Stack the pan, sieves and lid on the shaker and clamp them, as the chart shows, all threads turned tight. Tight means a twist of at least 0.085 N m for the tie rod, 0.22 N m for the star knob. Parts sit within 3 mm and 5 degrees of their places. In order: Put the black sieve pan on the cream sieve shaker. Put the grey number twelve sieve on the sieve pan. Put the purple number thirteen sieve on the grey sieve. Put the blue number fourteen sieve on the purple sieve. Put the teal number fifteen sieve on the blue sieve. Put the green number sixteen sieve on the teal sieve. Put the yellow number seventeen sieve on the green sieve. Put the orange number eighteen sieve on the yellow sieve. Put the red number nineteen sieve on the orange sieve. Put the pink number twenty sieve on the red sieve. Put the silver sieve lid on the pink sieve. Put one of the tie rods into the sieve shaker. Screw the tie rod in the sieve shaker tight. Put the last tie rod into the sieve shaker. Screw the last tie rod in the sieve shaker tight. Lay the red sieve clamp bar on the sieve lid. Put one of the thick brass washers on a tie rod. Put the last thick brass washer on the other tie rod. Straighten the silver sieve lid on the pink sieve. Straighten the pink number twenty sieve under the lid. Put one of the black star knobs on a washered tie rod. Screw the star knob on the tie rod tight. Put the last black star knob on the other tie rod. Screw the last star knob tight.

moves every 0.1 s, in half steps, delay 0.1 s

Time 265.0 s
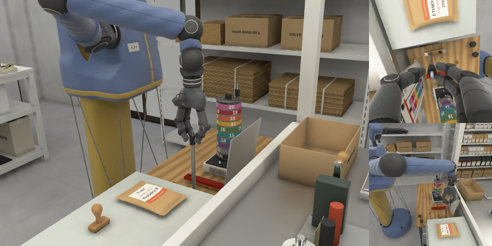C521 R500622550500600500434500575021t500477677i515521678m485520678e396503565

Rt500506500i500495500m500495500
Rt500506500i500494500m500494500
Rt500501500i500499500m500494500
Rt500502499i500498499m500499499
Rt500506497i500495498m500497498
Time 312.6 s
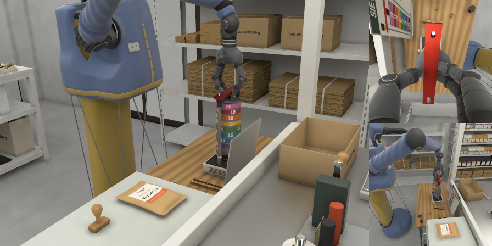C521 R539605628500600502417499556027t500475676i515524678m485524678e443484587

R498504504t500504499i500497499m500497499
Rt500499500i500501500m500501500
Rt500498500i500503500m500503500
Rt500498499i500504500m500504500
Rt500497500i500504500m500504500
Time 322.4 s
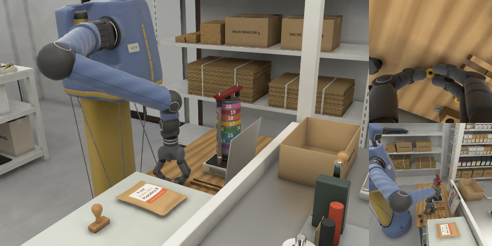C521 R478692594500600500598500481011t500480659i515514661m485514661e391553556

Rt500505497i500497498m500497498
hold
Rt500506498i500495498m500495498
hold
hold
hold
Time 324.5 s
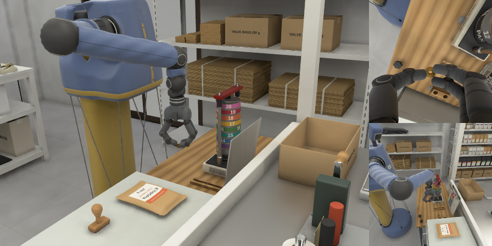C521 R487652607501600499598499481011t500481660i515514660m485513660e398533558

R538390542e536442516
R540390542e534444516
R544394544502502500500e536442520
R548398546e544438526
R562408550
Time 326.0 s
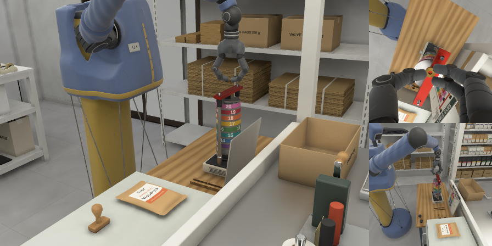C521 R544598639499600500598501478011t500481660i515514660m485513660e451483592

hold
hold
R498498504500500498500t500506496m500497498
R500498504
R508500514
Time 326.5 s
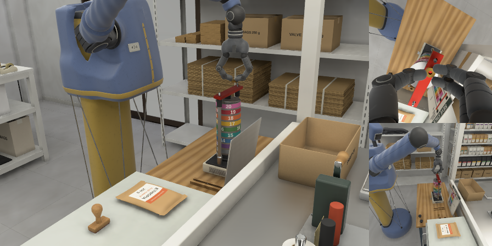C521 R546598640500600500598500478011t500481660i515514660m485513660e452483592

R518504526
R520508528
R514508520
R506508510
R500510504
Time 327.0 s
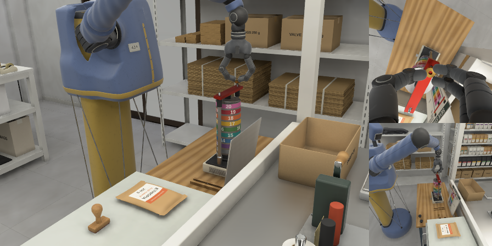C521 R550600644500600500598500478011t500481659i515514661m485513660e457485594

R498506504
hold
R500498504
hold
hold
hold
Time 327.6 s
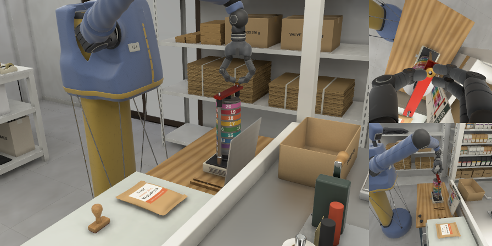C521 R550602645500600500598500478010t500481659i515514661m485513660e457486594

R500508504
R500518504e508510498
R500514502
Rt500504498i500496498m500498499
Rt500501500i500499500m500499500
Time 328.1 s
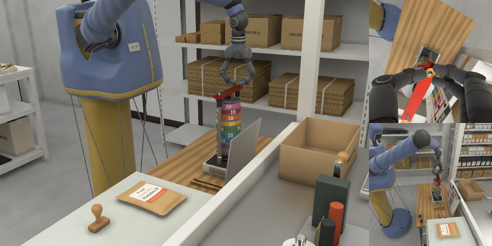C521 R550604645500600500598500478010t500481659i515514661m485513660e458487594

Rt500499500i500501500m500501500
Rt500498500i500502500m500502500
Rt500496500i500504500m500504500
Rt500495500i500505500m500505500
R498498504t500493500i500508500m500508500
Rt500497500
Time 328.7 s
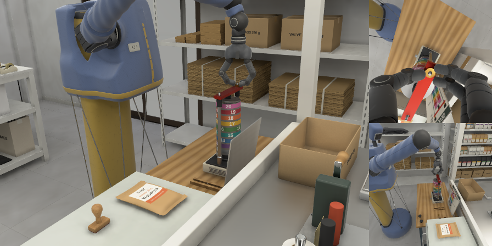C521 R550605644500600500598500478017t500477659i515517661m485517660e458487594

hold
Rt500501500
hold
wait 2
R494480502500496500500t500496500i500504500m500504500
R484464500500490500500
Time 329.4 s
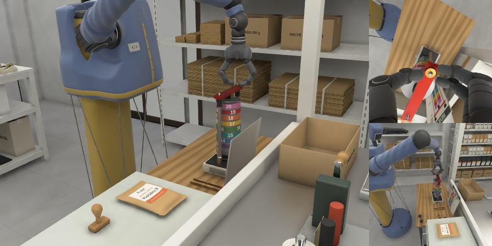C521 R550605644500600500598500478026t500475659i515524661m485523660e458487594

R462458496500476500500t500497500i500503499m500504500
R440466490500460500500e444474484
R424486480500446500500e434482474
R416510474500436502500e434496468
R418524470500434502500e434508464
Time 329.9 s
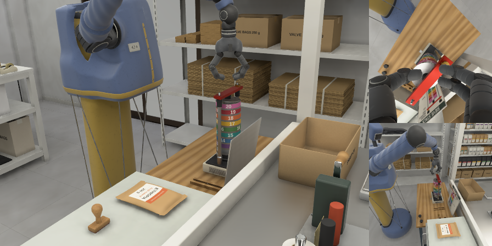C521 R538597641501600500600499507034t500471659i515527660m485528660e445481590

R422530468500434502500e436512464
R428536464500434502500e438516464
R432544460500434502500e442522464
R436552456500434502500e446530464
R440558452500434502500e448536464
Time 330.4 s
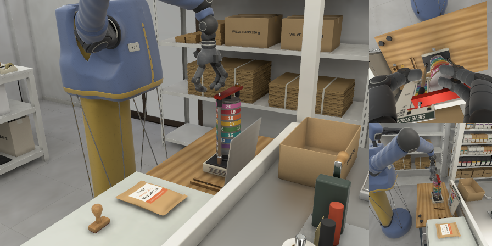C521 R517607631501600500576499565034t500471659i515527660m485528660e428483581

R448570448500434500500e454542464
R452580444500434500500e458548464
R456586442498434500500e466552466
R460588438498434500500e468554468
R466588436498436500500e472554472
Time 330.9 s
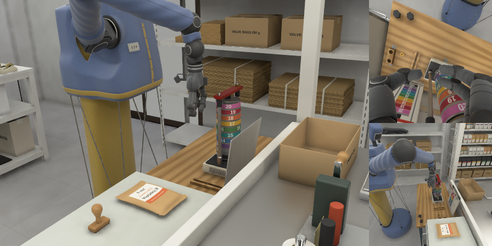C521 R503628616500600501523499597034t500471659i515527660m485528660e415495571

R472586434500436500500e474554474
R476588430500438500500e480552476
R480588430498440500500e486550478
R484588428498442498500e492550482
R490588428498442498500e498548484
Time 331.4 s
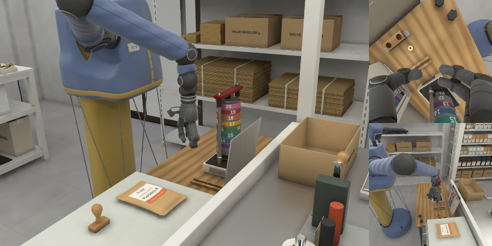C521 R496653596500600501465499594034t500471659i515527660m485528660e410508565

R496586428498444498500e508546488
R498584430500448498500e510550488
R500572444500460498500e500564484
R502556460498470498500e486576480
R502538476498482498500e484564484
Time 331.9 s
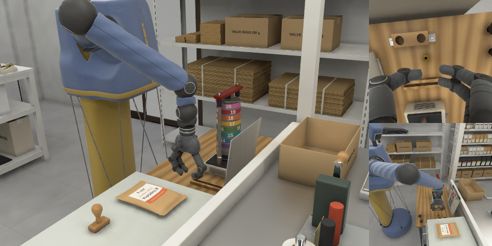C521 R494677577500600501425499566034t500471659i515527660m485528660e411521561

R500524488498490498500e490546490
R500524498e494546492
R502530502498498500500e496550492
R500520502e496540494
Re494520496
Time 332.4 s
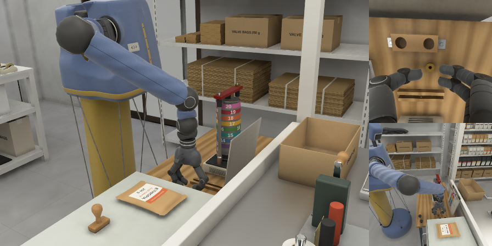C521 R494687573500600500419500558034t500471659i515527660m485528660e409535558

R500496502
hold
R500498504
R500506502
R500516500e500524498
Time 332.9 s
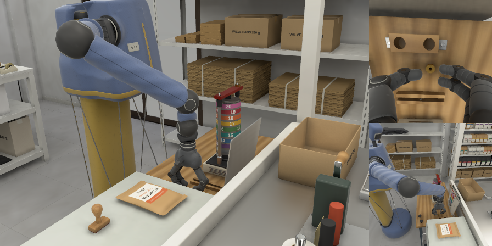C521 R494688573500600500419500558034t500471659i515527660m485528660e408537558

R500520500e496536496
R498518502e494532496
Re498520498
hold
R500496502
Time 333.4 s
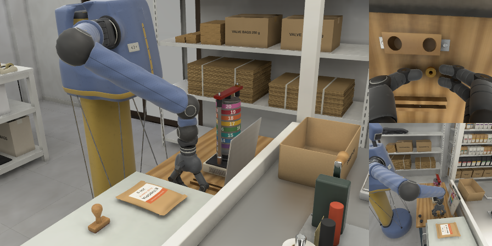C521 R494693572500600500419500558034t500471659i515527660m485528660e407543557

Rt500506500i500496500m500496500
Rt500507500i500495500m500495500
Rm500495500
Ri500495500m500495500
Rt500502500i500495500m500495500
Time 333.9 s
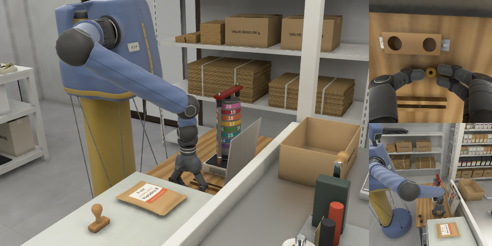C521 R494693572500600500419500558024t500477659i515523660m485523660e407543557

Rt500502500i500495500m500495500
Rt500503500i500495500m500495500
Rt500503500i500495501m500495500
Rt500504500i500495501m500495500
Rt500501500i500499500m500495500
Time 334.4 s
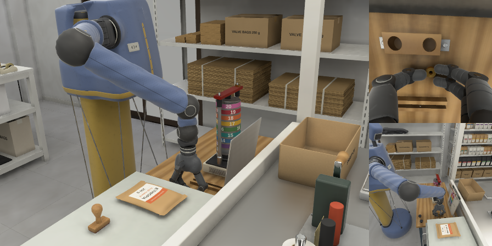C521 R494693572500600500419500558013t500480659i515516660m485516660e407543557

Rt500499499i500500499m500495500
Rt500501499i500498499m500499500
Rt500503499i500497499m500499499
Rt500505498i500496498m500499498
hold
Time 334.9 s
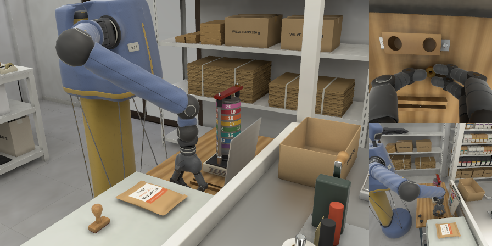C521 R494693572500600500419500558011t500481659i515515661m485512661e407543557

Ri500495498
hold
hold
hold
R500496504
R500490504e492508498
